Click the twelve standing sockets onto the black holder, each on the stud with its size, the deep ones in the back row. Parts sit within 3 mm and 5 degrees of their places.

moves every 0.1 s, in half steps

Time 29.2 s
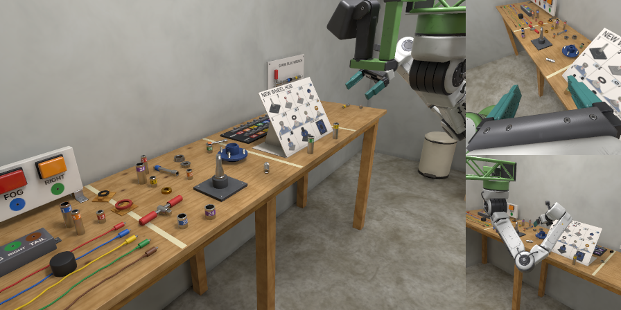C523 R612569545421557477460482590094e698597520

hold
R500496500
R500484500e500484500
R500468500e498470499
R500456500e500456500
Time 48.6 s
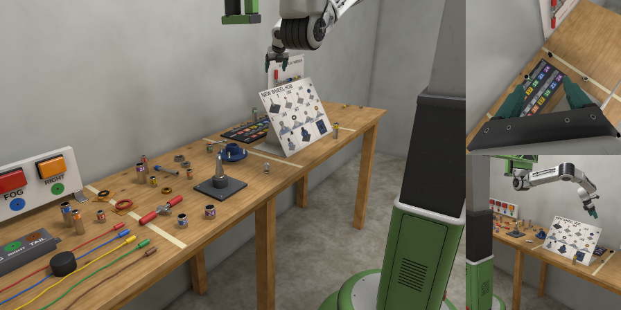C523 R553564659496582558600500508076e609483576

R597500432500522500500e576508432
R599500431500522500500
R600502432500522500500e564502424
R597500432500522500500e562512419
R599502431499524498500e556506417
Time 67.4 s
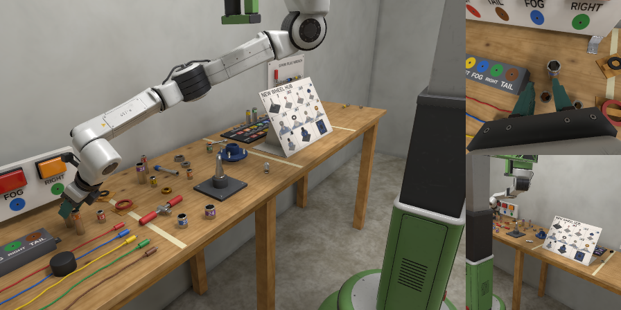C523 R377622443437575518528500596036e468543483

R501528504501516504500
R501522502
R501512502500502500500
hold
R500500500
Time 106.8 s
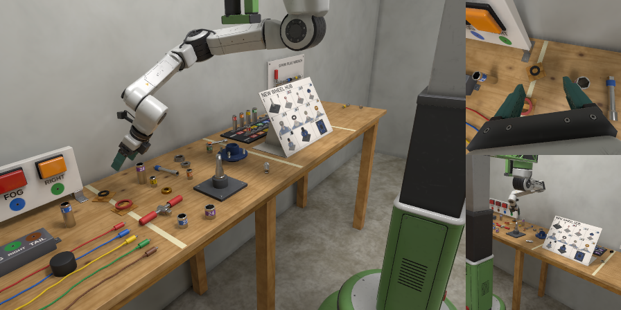C523 R399610493440578516526501596076e470522549

R429498406500472500500
R427498407498470501500
R427498407500470503500
R427498407501472502500e478512413
R429498406501472502500
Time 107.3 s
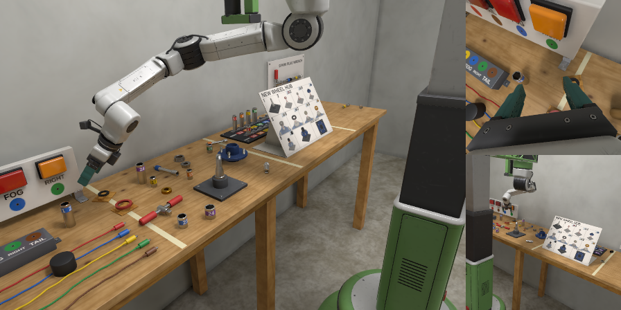C523 R380609468438578501501500600076e463526529

R430498407498472501500
R433502410498470501500
R436508417500472503500
R456524443500482503500
R476536473500492500500
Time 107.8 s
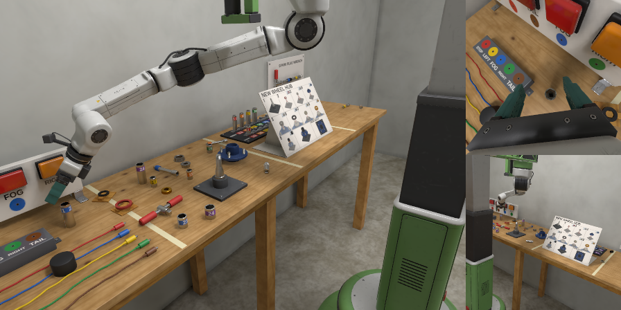C523 R366613449439578487480500598076e463535504

R492528494
R497512500
hold
hold
hold
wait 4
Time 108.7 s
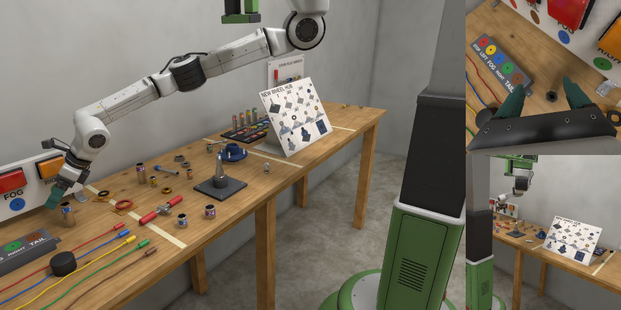C523 R365615448439578487479500598076e464538499

R503500500
hold
hold
hold
R499516511501504502466
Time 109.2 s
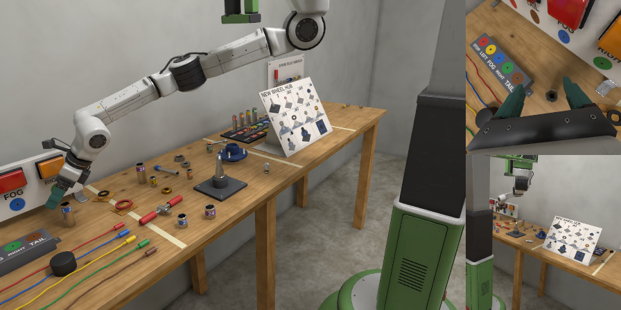C523 R365615448439578487479500598076e464538500

R499532520501506502500
R500546518500508500500
R499544511498506501500
R501540504498504501500
R498526501500502500500
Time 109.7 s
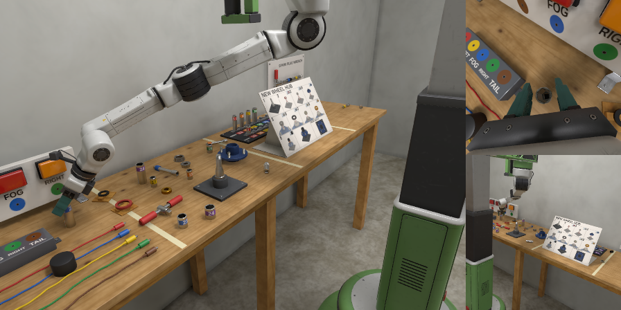C523 R365626452438578490485500599043e467544494

R500514500
R500504500
hold
R500500500500500500460
R500500500500500500460
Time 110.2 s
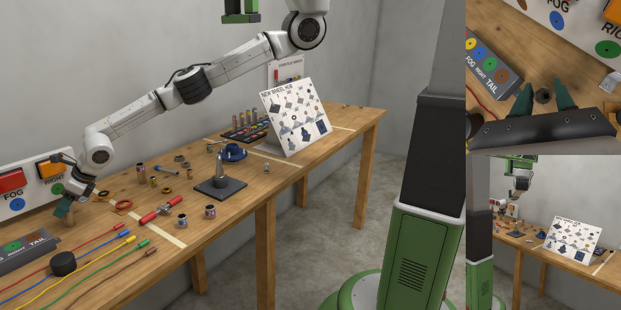C523 R365628452438578491485500599042e468546491

R500500500500500500460
R500500500500500500460
hold
hold
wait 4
R500472500500502500500
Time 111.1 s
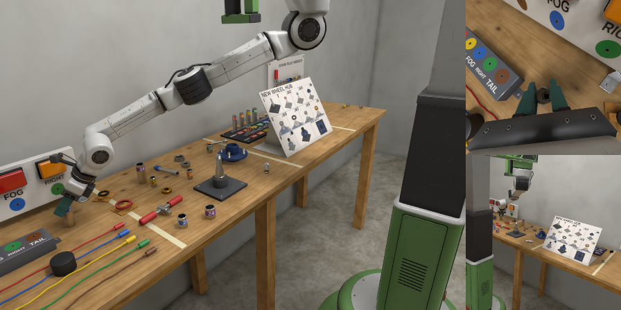C523 R365628452438578491485500599028e468546490

R501444502
R508416512500502500500
R521410521500504500500
R538422544500516500500
R556446565500526500500
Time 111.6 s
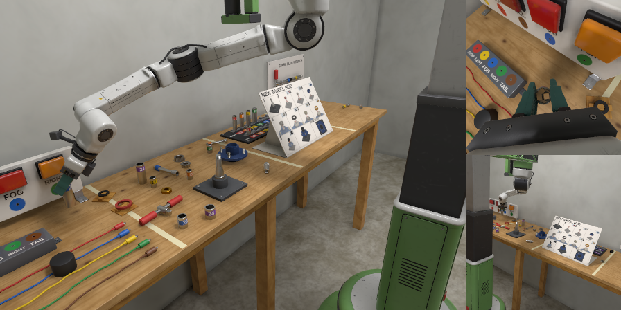C523 R369610456437577494490500600028e462530511

R569470580500530500500
R573486585500530500500
R576496585499530498500
R575496583499530498500
R575496586502530499500e515474563
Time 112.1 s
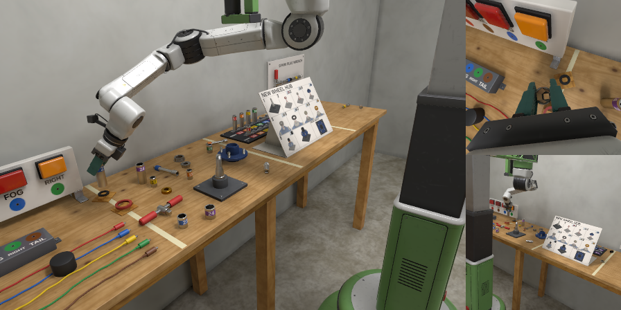C523 R386606476437578508514500599028e464521533

R573496587502528499500
R572498589500528500500
R569496591500530500500
R566496591500530500500
R564496593500530500500e531490560
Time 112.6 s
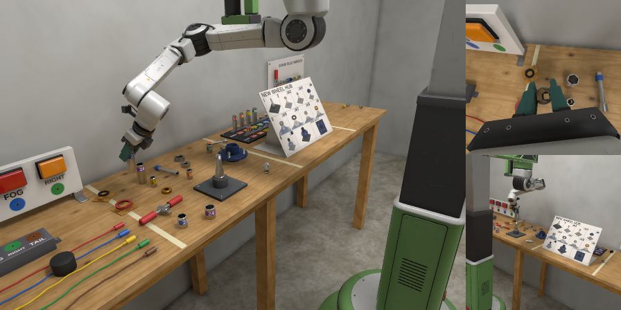C523 R406605501442577526541500591028e470517550

R563498597500530500500e533484559
R561498598502530499500
R558496598502530499500
R557496599500530500500
R554496602500530500500e546488556
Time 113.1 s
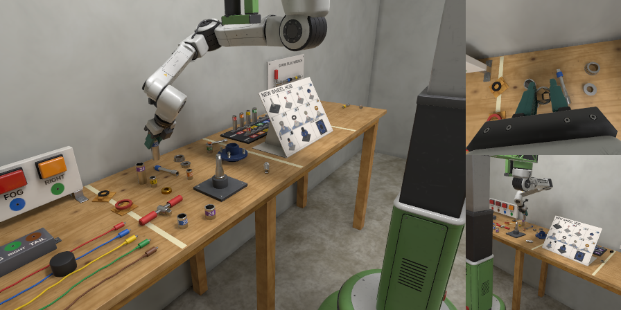C523 R421605526451578540563500577028e480514566

R551498601500530500500
R550496600500530500500
R552498600500528500500
R551496599500528500500e553486549
R550498594500528500500e549486542
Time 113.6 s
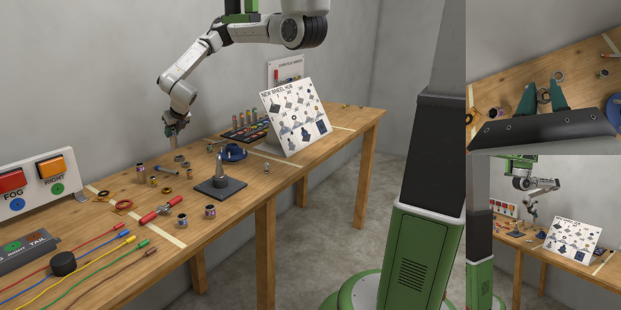C523 R435605553463578551581500558028e494512580

R539498575502522499500
R526498554502516499500
R514498528
hold
R502500499500500500500
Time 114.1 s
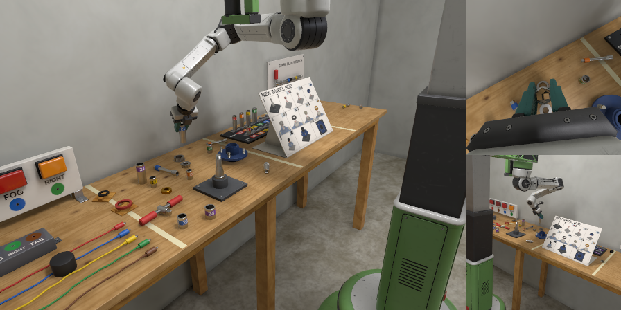C523 R441604565470577556588500548028e501510585

hold
hold
B500497500
B499487500
B499474500
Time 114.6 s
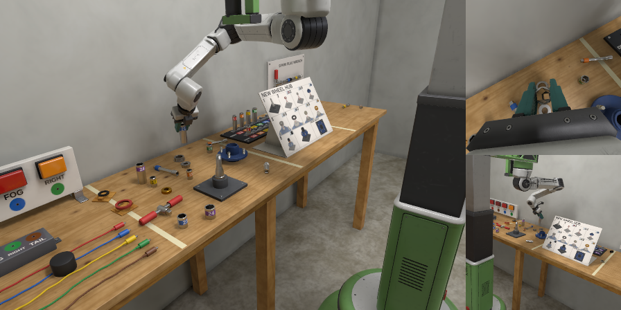C523 R442605566470577556588499548028e502510586

B498462501
R501498502 B498457501
B498457500
B499464500
B499475500
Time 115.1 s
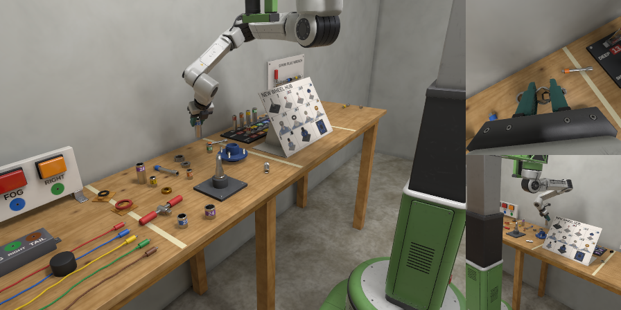C523 R456605583470578555588500548028e516510603

B499489500
hold
hold
hold
hold
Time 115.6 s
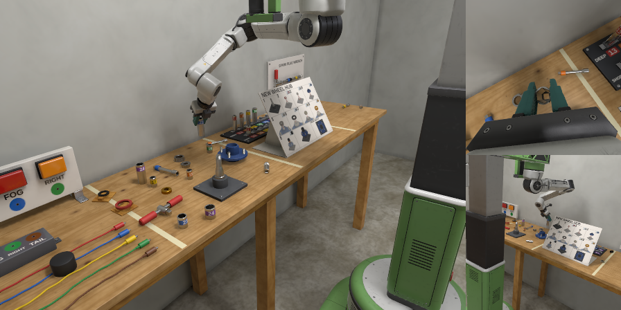C523 R458605585470577556588500548028e518510604

hold
R505476506500504500500
R517454517500508500500
R539460543500518500500
R562482568500526500500
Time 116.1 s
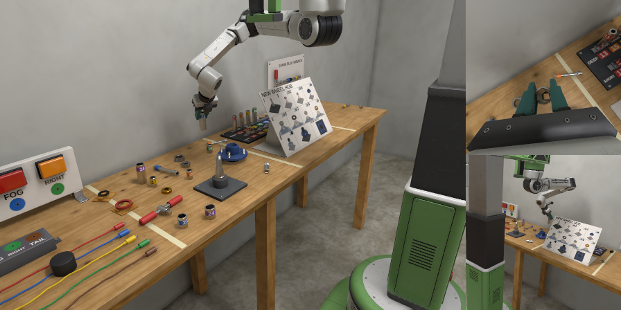C523 R462598589474578557591500542028e522506607

R573500582500530500500e563490533
R576504585500530500500e562490529
R575506583500530500500
R578506584500530500500
R578506584502530499500
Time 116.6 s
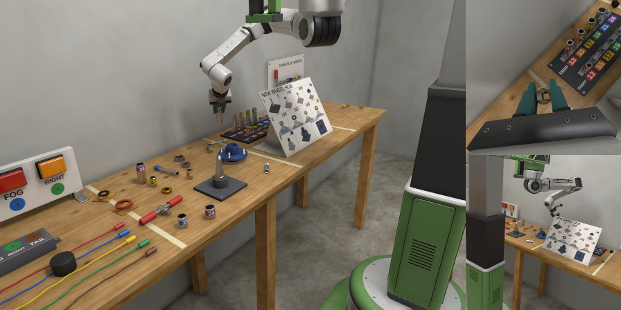C523 R481600610490578562599500517028e540504615

R576506582502530499500
R576506582500530500500e564496516
R576506582500530500500e564494513
R576506582500530500500e562494510
R576508582500530500500
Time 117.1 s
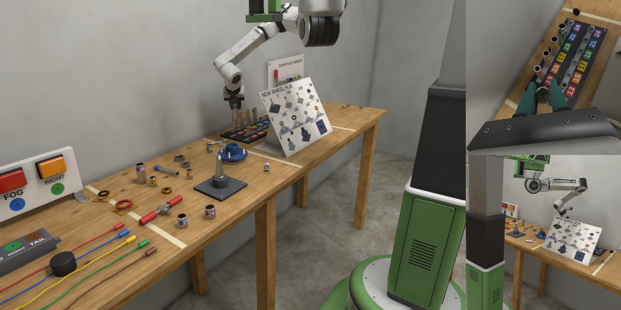C523 R501602632507578563599499489028e557504619

R575504583501530502500
R575506581501530502500
R576506579502528499500
R578506581502528499500
R575506581500530500500
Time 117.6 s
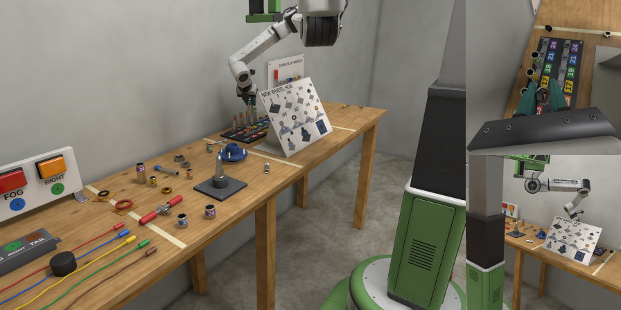C523 R521604654524577559593500463028e571505620

R575506581500530500500e534510500
R575506581500530500500e528512499
R572508580501530502500e523516499
R561512582501530502500
R545518583500528500500
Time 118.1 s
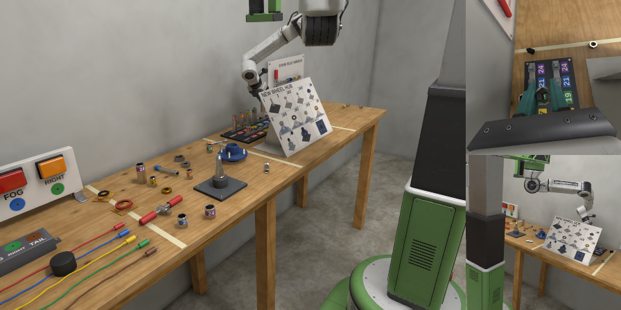C523 R540607675538577550579500439028e577510620

R514526580500516500500
R486532573
R470530555
R472524538
R482512519
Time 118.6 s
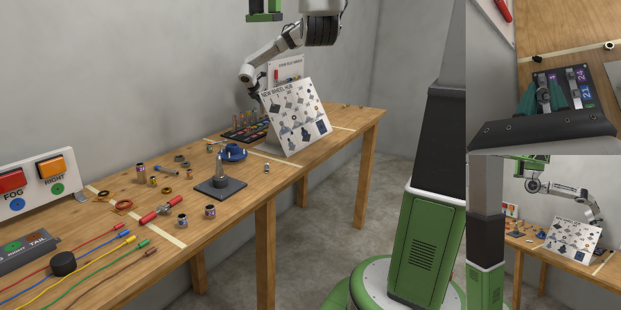C523 R539614692542577547575500433028e566523620

R491502505
hold
hold
hold
R500498500500502500500
hold
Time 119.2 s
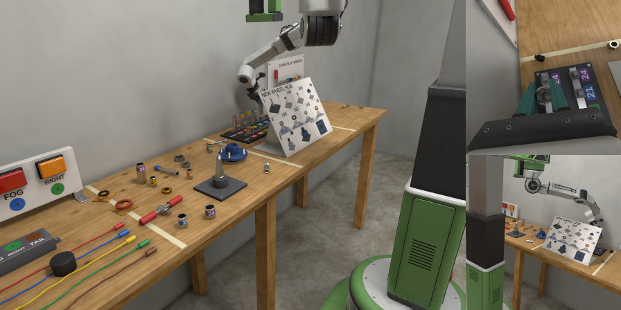C523 R538615693542577547575500434028e565524619

hold
hold
R499510496
R498520494
R498526494
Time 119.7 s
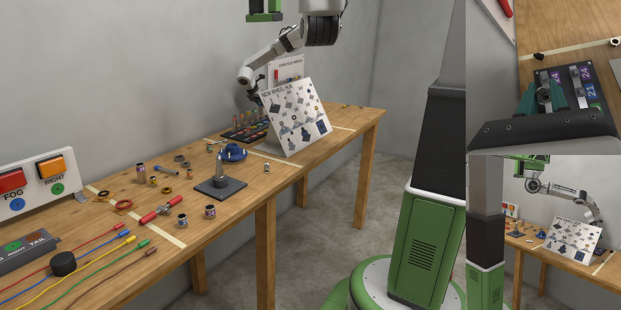C523 R537617692542577547574500433028e564525619

R497522497
R497520497
R499518498
R500518500
R502522499
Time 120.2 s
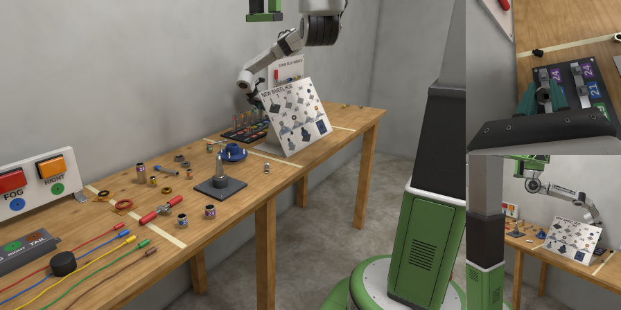C523 R537621692543577547574500433028e562529618

R502526499
R500530497
hold
R500522497
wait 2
R500512497500500500510
R500504497500500500509
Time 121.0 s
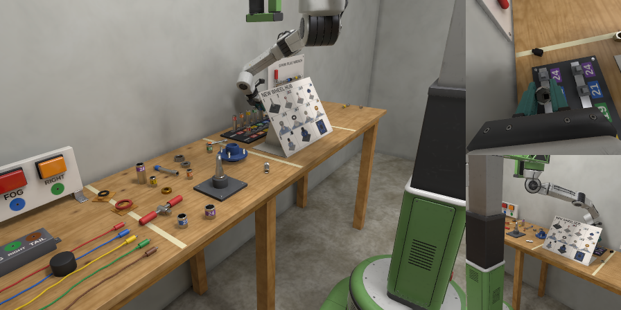C523 R537623692543577547574500433028e561530618

R500502497
hold
R501496502
hold
R500498500
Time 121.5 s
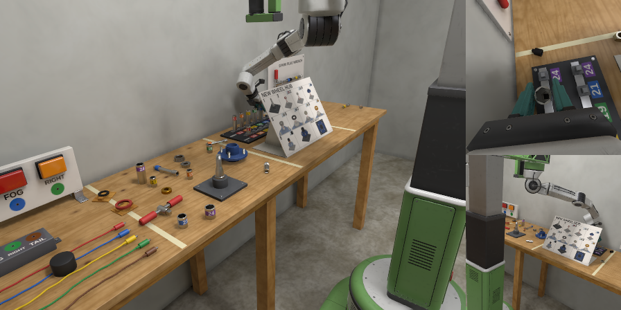C523 R537623692543577547574500433037e562530618

hold
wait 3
R497472497
R493444492
R488414486
R481408474500498500539
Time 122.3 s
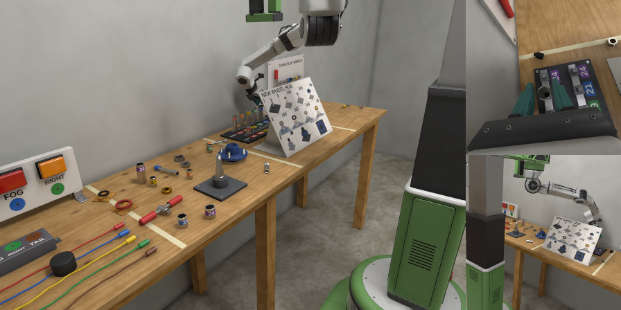C523 R536615691543577548574500433037e565522620

R464424455500488500500
R447454432497478500500
R435482419497470500500
R431496414500468500500
R430504410500468500500
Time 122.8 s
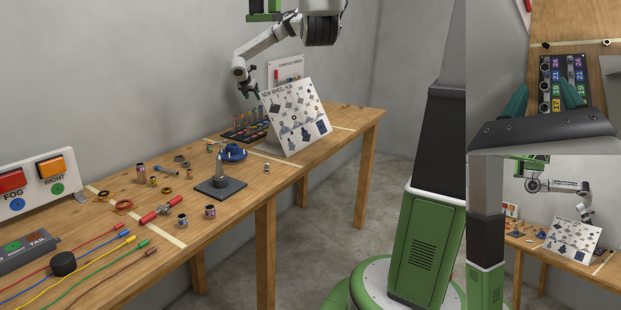C523 R522602673532577555586500449067e567508620

R429504411499470498500
R429504411499470498500
R429504411500468500500
R430504410498468501500
R430504410497470500500
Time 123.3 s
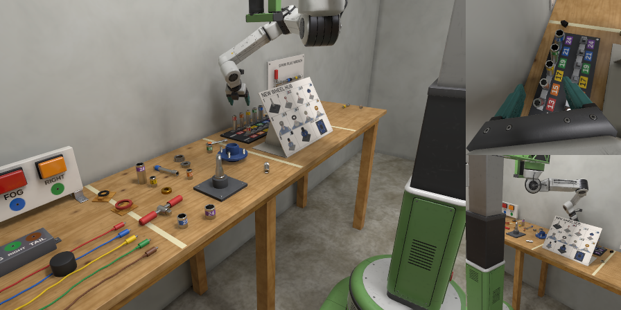C523 R503603650516577561597500476076e559506620

R430504410499470498500
R430504410500468500500e440500489
R430504410500468500500
R430504410498468501500
R429504408497468500500
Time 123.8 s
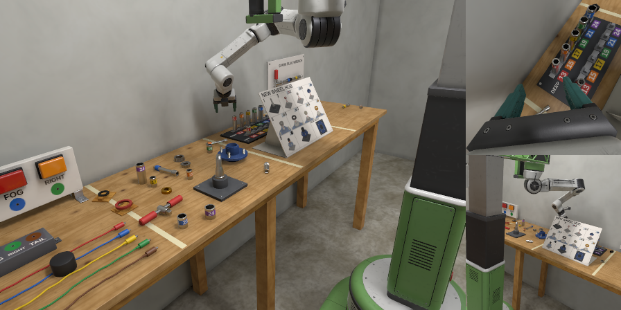C523 R485604626498578563600499504076e545506617

R429504408499468498500
R429504408500468500500
R430506407500470500500e434508472
R430504407500470500500e430508468
R429504408500468500500e433508465
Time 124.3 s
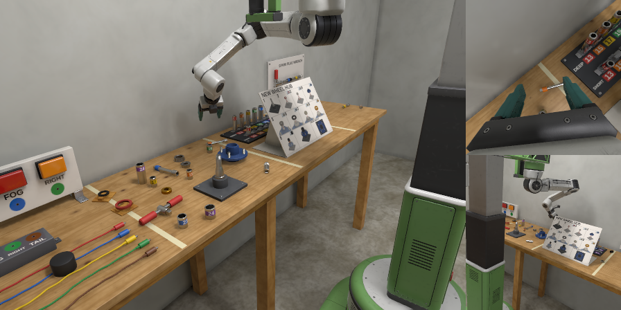C523 R466605602481578560595499532076e527509610

R430504407497468500500e439510466
R430502407498468501500e440510464
R430502407498468501500e439508460
R432506406500468500500
R432502406500468500500
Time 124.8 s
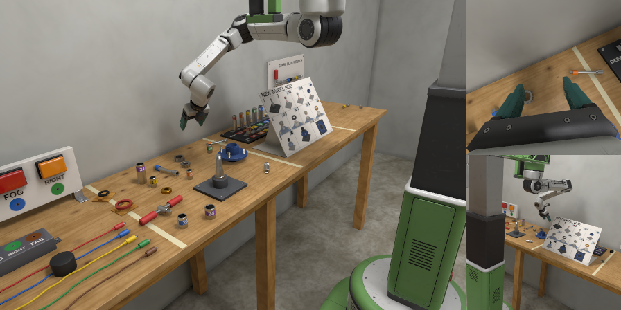C523 R450607580466579552583499555076e511512600

R432504406500468500500
R432504406497468500500
R432504406497468500500e450508445
R432502406500468500500
R430504404500468500500
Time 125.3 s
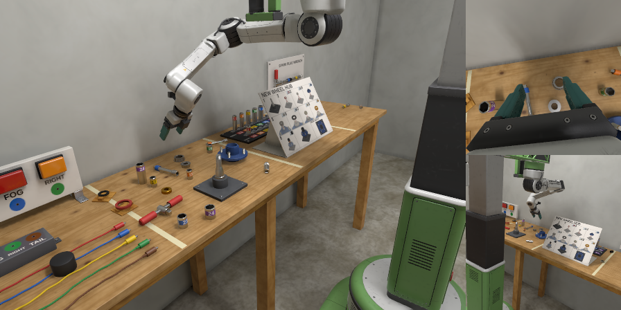C523 R430607553452579539562499579076e498514586

R433506404498468501500
R433502404498468501500
R433502404498468501500e463508442
R433504404498468501500
R436508407500468500500
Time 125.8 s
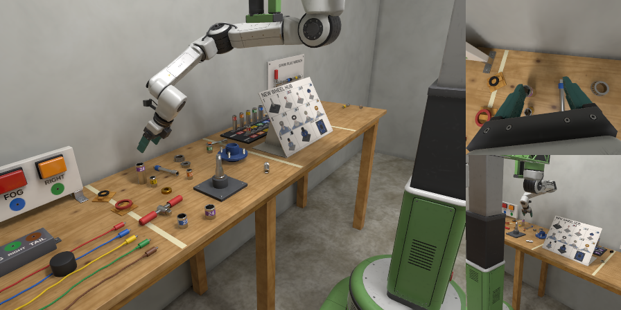C523 R412609528443579523537500593076e488519571

R444514416499470498500
R463528445498482501500
R482536476498494501500
R495528494
hold
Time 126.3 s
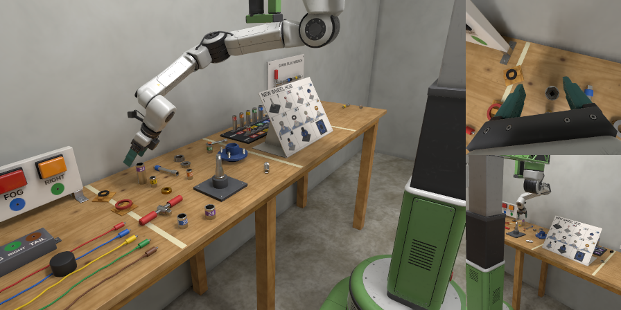C523 R403616515441580515524500597076e484525561

hold
hold
R500498500
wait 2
R501500504500508500470
R501502507500518500500
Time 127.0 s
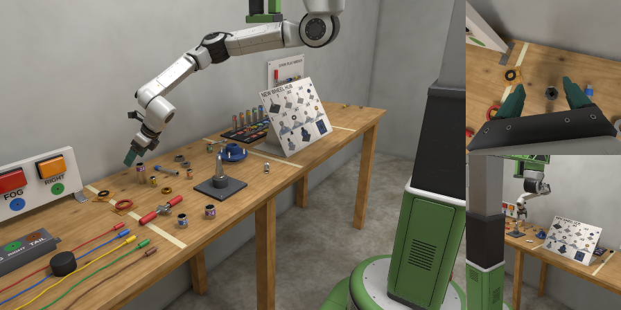C523 R403616516442579517528500596076e484526560

R502504509500526500500
R504504510500532500500
R503506513500536500500
R504506510500538500500e490508461
R504506510500536500500
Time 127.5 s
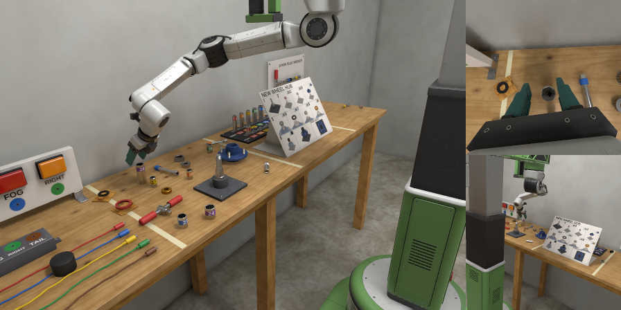C523 R404617519449579533555500583047e482528554

R504506510501536502500
R505508509502536499500
R505508506500532500500
R502524509500520500500
R501542510500508500500
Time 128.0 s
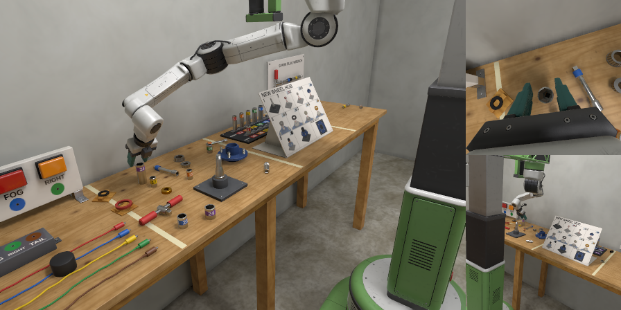C523 R405622521459580545574500567046e481532545

R501544504500502500500
R500534500
R500518500
hold
R500500500
R502500499500500500460
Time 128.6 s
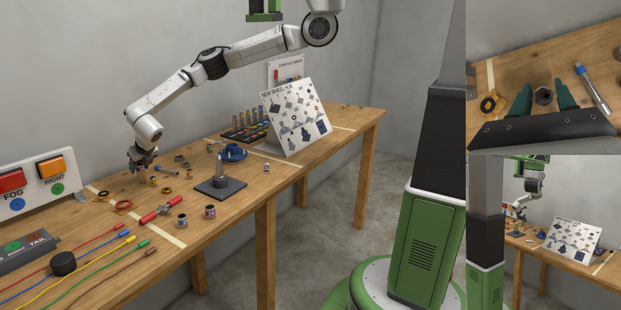C523 R405628522459579545575500567046e482537542

R502500499500500500460
R500500500500500500460
hold
hold
R502498499500500500460
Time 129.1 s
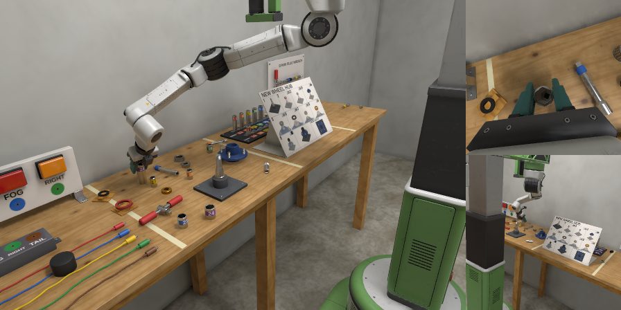C523 R405628522459579545575500567032e482538541

hold
hold
hold
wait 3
R500470500
R500440500
